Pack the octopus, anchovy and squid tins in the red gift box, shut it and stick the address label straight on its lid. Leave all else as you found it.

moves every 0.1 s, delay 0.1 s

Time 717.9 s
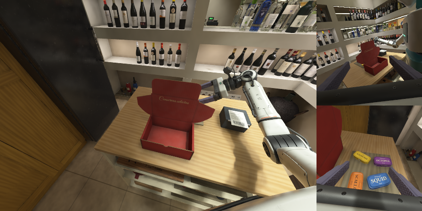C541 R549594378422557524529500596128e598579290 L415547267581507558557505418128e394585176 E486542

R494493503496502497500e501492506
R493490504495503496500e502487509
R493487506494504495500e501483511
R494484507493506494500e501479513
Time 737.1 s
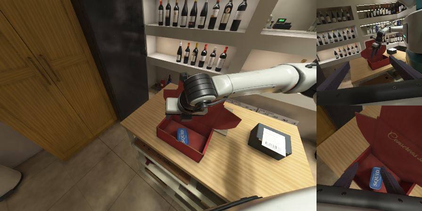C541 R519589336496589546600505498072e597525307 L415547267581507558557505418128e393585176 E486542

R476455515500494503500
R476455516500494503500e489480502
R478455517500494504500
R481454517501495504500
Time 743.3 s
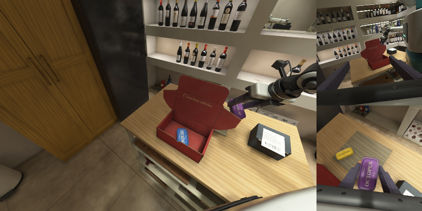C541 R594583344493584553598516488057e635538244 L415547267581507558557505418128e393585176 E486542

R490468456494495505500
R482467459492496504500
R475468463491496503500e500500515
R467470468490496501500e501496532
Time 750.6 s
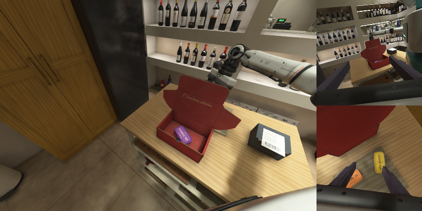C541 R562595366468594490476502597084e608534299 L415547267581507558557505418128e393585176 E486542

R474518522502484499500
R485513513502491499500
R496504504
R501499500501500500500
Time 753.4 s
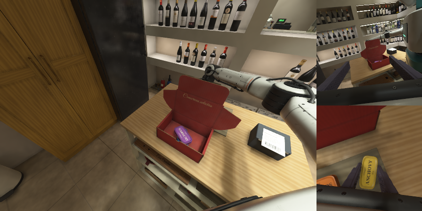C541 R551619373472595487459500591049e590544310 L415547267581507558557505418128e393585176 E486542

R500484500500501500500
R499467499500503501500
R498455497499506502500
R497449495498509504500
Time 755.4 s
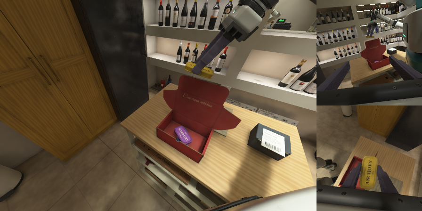C541 R531537342455587521538497592049e613516291 L415547267581507558557505418128e393585176 E486542

R481533467500511500500
R486540473499511498500
R491545479497511498500
R496549485496512497500
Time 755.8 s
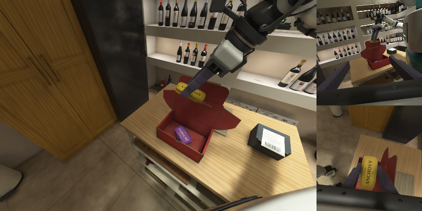C541 R523552329461588528554497584049e617518288 L415547267581507558557505418128e394585176 E486542

R501551491495512496500e498506504
R504552495495512496500
R507552498495512496500
R509551501495511495500
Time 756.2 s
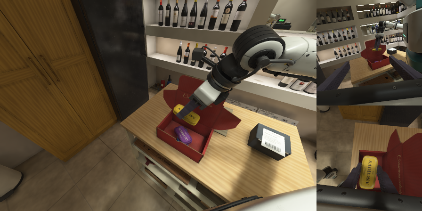C541 R524575325471591528568499573049e616522289 L415547267581507558557505418128e394585176 E486542

R509551503494510496500
R508547503495509497500e495512507
R506528502497506498500e497505504
R502508501
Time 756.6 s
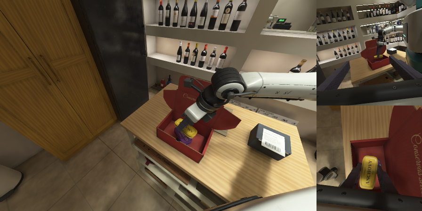C541 R528597326480595524578501562049e614528293 L415547267581507558557505418128e393585176 E486542

R500500500
hold
R500502499
R500517500
R500533500
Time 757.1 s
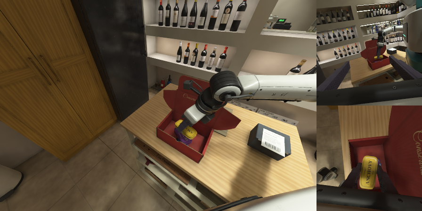C541 R528598326481595524579501561049e614529293 L415547267581507558557505418128e394585176 E486542

R500532500
R500522500501500500515
R500511500
hold
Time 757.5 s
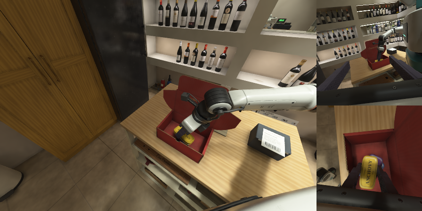C541 R528611326481595524579500562049e613534295 L415547267581507558557505418128e394585176 E486542

hold
hold
hold
R499481498500498500500 L507505508499507501500
R497463496500496500500 L514511517497515503500
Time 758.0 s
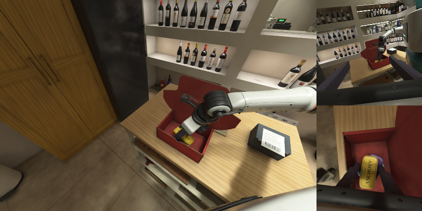C541 R528611327481595525579500562064e613534295 L415547267581507558557505418128e394585176 E486542

R490462496501492500500e497484501 L516513521497517504500
R483470496503488500495e491485506 L516514521497517504500
R479479496503486499500e489489510 L516515524497517505500
R478486497503486499484e486491511 L516515526497515505500e464457533
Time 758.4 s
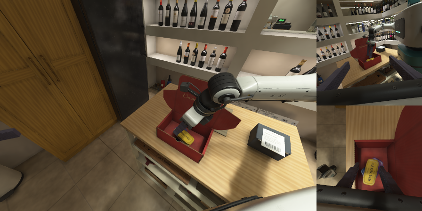C541 R523596325478594525571498571064e612528295 L422553275593513535535504406128e380577187 E486542

R481488498502488499500 L513514525497510505500
R486487497500491499500 L509512522498506505500
R489487496500493498500 L506511520498505505500
R488487497500492498490 L505511522499503505490
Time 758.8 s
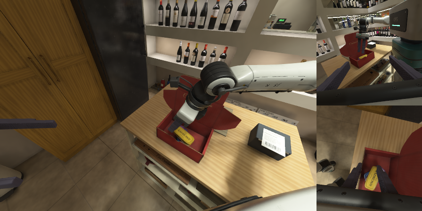C541 R515590323475594523557495582048e607524300 L428559286596522517517502401128e367560201 E486542

R485483496498490496500 L503513530502499508500
R484480495497489495500 L500515535504494511470
R489487496499492497500 L494511529507491511500
R496495498500497499500 L490506520510490511460
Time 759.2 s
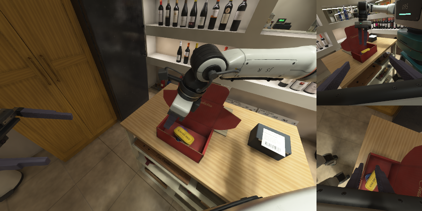C541 R509582322478596517544494590038e599519304 L430564298593533517516505401128e367561213 E486542

L489501515509490513469
L489498515507491514470
L491495516502491514500
L494493516497491513480
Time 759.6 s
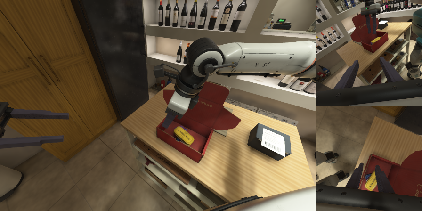C541 R508581321479596516541494591038e597518305 L425565306582546535527523406059e365556211 E486542

L497491516493491512500
L500491516491491510500
L500494510494494506500
L500498503
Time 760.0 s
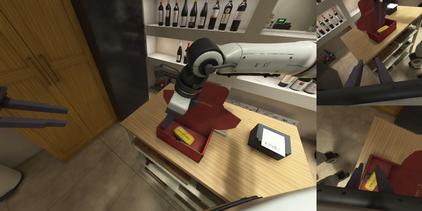C541 R508581321479596516541494591038e597518305 L424562314566563540536520409039e365554221 E486542

hold
R500500500
hold
hold
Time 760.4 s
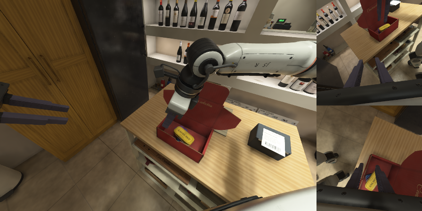C541 R508581321479596516541494591038e598518305 L424561314564565540537520409039e365553223 E486542

B499500497
B498500489
B496500477
R501500500 L501500501 B493500464
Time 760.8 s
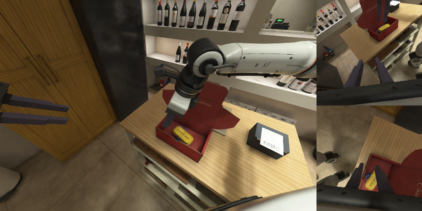C541 R508581321479596516541494591038e598518305 L424561314565565540537520409039e365553222 E486542

B490500453
B488501444
R501500499 B487501437
L500500500 B487501431
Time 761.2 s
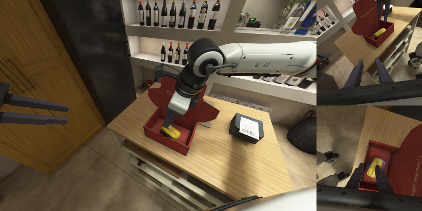C541 R508581321479596516541494591038e598518305 L424561314565565540537519409039e365554223 E486542

R501500500 B486501427
B485501426
B485501426
L500499500 B486501429
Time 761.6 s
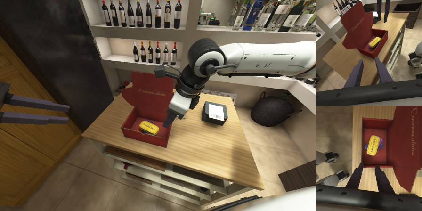C541 R508581321478596516541494591038e598518304 L424561314565565540537519409039e365554223 E486542

B487501434
B488501440
B490500449
R499500500 B492500459
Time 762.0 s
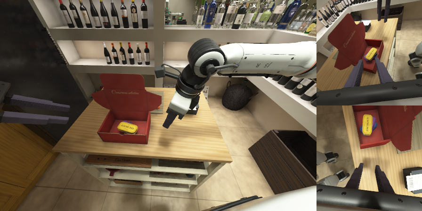C541 R508581321478596516541494591038e598518304 L424561315565565540537519409039e365554223 E486542

L499500500 B494500470
B496500481
R499500500 L499500499
L499501499
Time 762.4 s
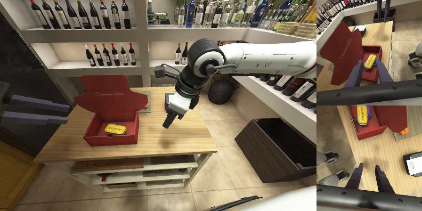C541 R508581321478596516541494591038e598518305 L424561315564565540537520409039e365554223 E486542

hold
L500500500
hold
hold
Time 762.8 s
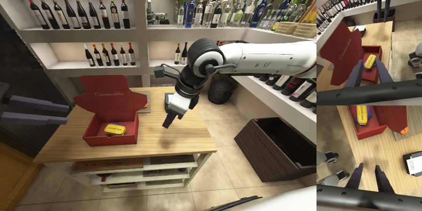C541 R508581321478596516541494591038e598518305 L424561314564565540537520409039e365553222 E486542

hold
R491496519503493502500 L478500511499502507500
R481491538505487503500 L457501523498503514500
R478491545504485502500 L453505531496504516500
R480491544503484500500 L456509534495504516500
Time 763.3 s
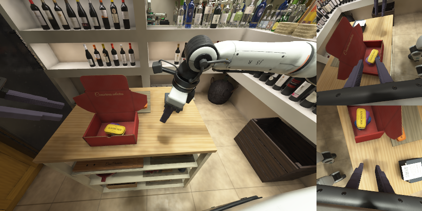C541 R504579330475595518532491594038e595519306 L415561319559572538533522408039e366553230 E486542

R484490542502484498500 L463511536494505516500
R486491541501485495500 L469514538493506517500
R482492538500486493500 L474516540492507517500
R479493531499488494500 L479517540492507516500
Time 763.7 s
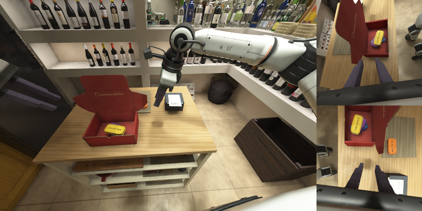C541 R497575349474596513508489599038e583520312 L398566335543587526520520404039e374547253 E486542

R486495518500494496500 L488516537493507515500
R495498506 L496513533495506514500
R501499500501500500500 L500508524497504511500
L499504512
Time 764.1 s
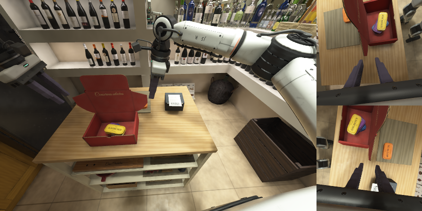C541 R491573357480597509497490599038e570518315 L393572351525596512505511401039e391534273 E486542

R499500500 L498502504500500502500
hold
R500500500
hold
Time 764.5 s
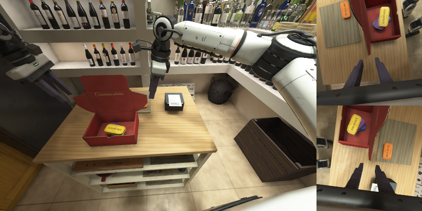C541 R491573357479597509497490599038e571518315 L393573354521597511503510401039e395531277 E486542

L500500500
R498501500 L502501499
R486506498e489498501 L514506498
R473511495 L526511497
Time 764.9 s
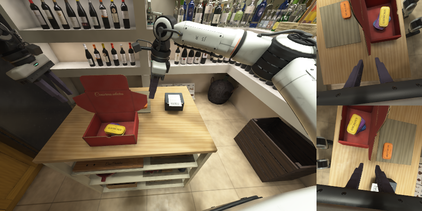C541 R491573357479597509497490599038e570518315 L394573354521597511503511401039e395532277 E486542

R470510496 L528511498
R475507497 L525507499
R486503498 L516503500
R495501499
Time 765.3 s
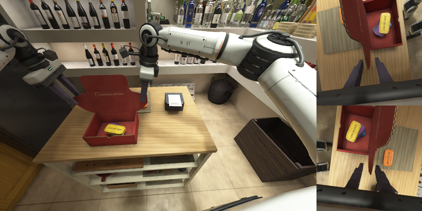C541 R479577356480597509497490599038e560519316 L405577353520597511504511401039e392539275 E486542

hold
R500500500500500501462 L500500499500500500461
L500500500
hold
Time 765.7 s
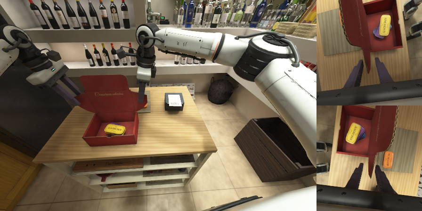C541 R478578356479597509497490599038e560519316 L406578353520597511504511401039e392539275 E486542

hold
hold
hold
hold
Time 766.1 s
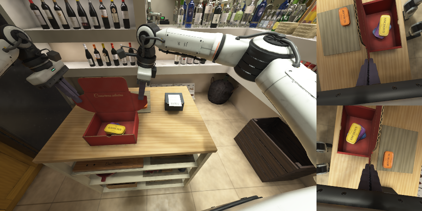C541 R478578356479597509497490599002e560519316 L406578353520597511503510401002e392539275 E486542

R500500501
hold
hold
hold
R500501495501507500500 L500500495500492499500
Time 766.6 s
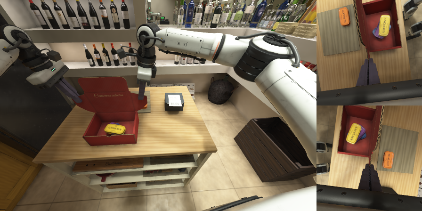C541 R478578356479597509497490599002e560519317 L406578353520597511504510401002e393539275 E486542

R500501491501515501500 L501500491500485498500
R500501490500518501500 L501500490500483498500
R499501492499518502500 L502500492500482498500
R499501493499517501500 L502500493499482498500
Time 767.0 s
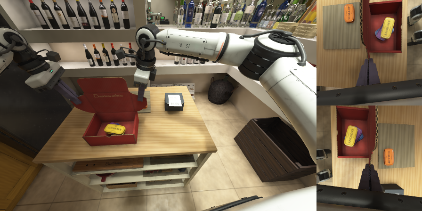C541 R478578353479597514515489598002e562518316 L406578350520597515522511403002e388543271 E486542

R499500494499517501500 L503500494499483498500
R498501494500518502500 L503500494500482498500
R497501494500518502500 L503500494500482498500
R497500494500518501500 L504500495499482498500
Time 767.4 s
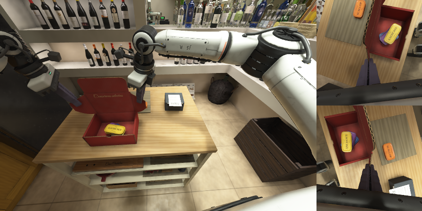C541 R477578350480596519541491591002e562516316 L407578347518596521547510413002e384546266 E486542

R497500495499518501500 L504500495499482498500
R496501495500518502500 L504500495500482498500e498508496
R496501495500518502500 L505500495500483498500
R496500495500518502500 L505500496500483498500
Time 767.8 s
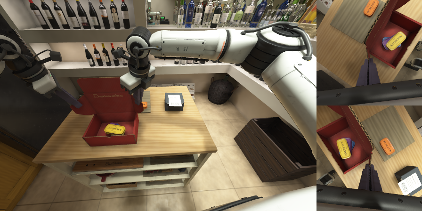C541 R476578347484596524564492576002e560514315 L409578345514596525570508429002e382549263 E486542

R496500496500517501500 L505500496499482498500
R495500497500517501500e487494498 L505500496499482498500
R495501497500518502500e489492497 L506500496500482498500
R495501497500518502500e488494497 L506500497500483498500e499499499
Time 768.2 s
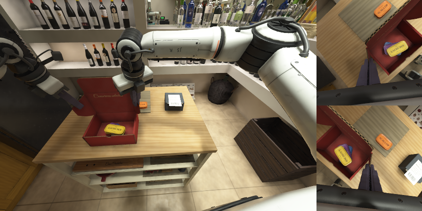C541 R473578346488595527582494556002e556512315 L411579344510595528586506450002e381551262 E486542

R495500497500518502500 L506500498500483498500e498493500
R495500498500518502500 L507500498499482498500
R494500498500518502500 L507500498500482498500
R494501497502518502500 L506501497501483498500
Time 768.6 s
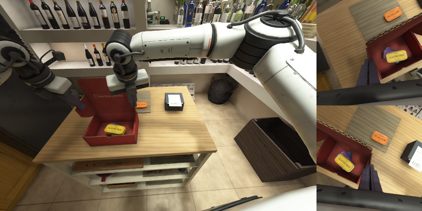C541 R471579344493595530595497532002e550510314 L414579342504595531597504475002e381550262 E486542

R495502496504517502500 L506502496504484498500
R495504494507514503500 L505503494507485498500
R496505492510512503500 L505505492509488498500
R498507489513509502500 L503507490512492498500
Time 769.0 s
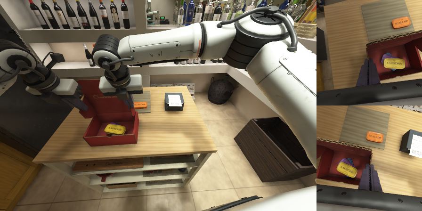C541 R468580343498593537600500507002e545508312 L417580341499593538600501500002e380553260 E486542

R499510488516505502500 L502510488515495499500
R500511488517502501500 L501511487516497499500
R501512489517501501500 L500512488516499500500
R501513490516501501500 L500513490516500500500
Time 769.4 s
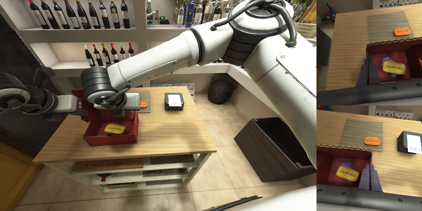C541 R467584338498581558600502500002e539505310 L418584336496581559600498509002e373559246 E486542

R501512491515501500526 L500513491514500500500
R501507494509501500500 L501508493508500500500
hold
R500501500 L501502500
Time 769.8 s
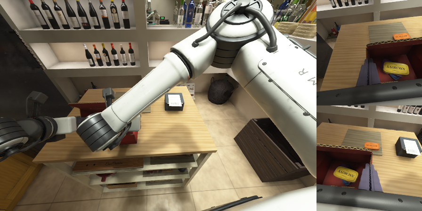C541 R468588334498567574600503500010e531506308 L418588333495566575600498508002e369562231 E486542

hold
hold
R500499498
R502491489497500504500
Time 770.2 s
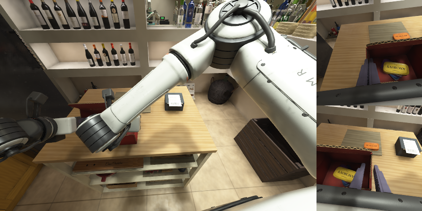C541 R468588334498567574600503499028e530506307 L418588332495567574600498508002e369562231 E486542

R505483481494501508500
R510482483491501511500
R514486489489501513500e544492508
R517489494489501514500
